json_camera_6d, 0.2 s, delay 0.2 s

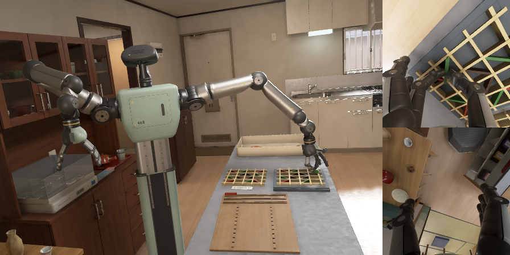R -434 140 1189, 11 97 20, 97 -15 20, 126, tips 0 -75 145, 23 74 147, 0 74 147, -23 74 147. L 662 221 1656, 22 95 22, -85 30 -43, 0, tips 0 9 144, 23 -78 145, 0 -8 147, -23 -78 145. Base. Camera 687, -11 -97 -20
{"right": {"position": [-0.434, 0.140, 1.189], "rotation": [-0.230, -0.176, 0.957, 0.967, -0.149, 0.205], "gripper": 0.126, "thumb": [0.000, -0.075, 0.145], "index": [0.023, 0.074, 0.147], "middle": [0.000, 0.074, 0.147], "ring": [-0.023, 0.074, 0.147]}, "left": {"position": [0.662, 0.221, 1.656], "rotation": [0.478, 0.091, -0.873, -0.849, 0.302, -0.433], "gripper": 0.000, "thumb": [0.000, 0.009, 0.144], "index": [0.023, -0.078, 0.145], "middle": [0.000, -0.008, 0.147], "ring": [-0.023, -0.078, 0.145]}, "base": [0.000, 0.000, 0.000]}

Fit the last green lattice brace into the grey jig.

{"right": {"position": [-0.435, 0.140, 1.190], "rotation": [-0.230, -0.174, 0.957, 0.967, -0.151, 0.205], "gripper": 0.126, "thumb": [0.000, -0.075, 0.145], "index": [0.023, 0.074, 0.147], "middle": [0.000, 0.074, 0.147], "ring": [-0.023, 0.074, 0.147]}, "left": {"position": [0.659, 0.230, 1.661], "rotation": [0.471, 0.039, -0.881, -0.845, 0.306, -0.438], "gripper": 0.000, "thumb": [0.000, -0.010, 0.134], "index": [0.023, -0.078, 0.145], "middle": [0.000, 0.024, 0.127], "ring": [-0.023, -0.078, 0.145]}, "base": [0.000, 0.000, 0.000]}
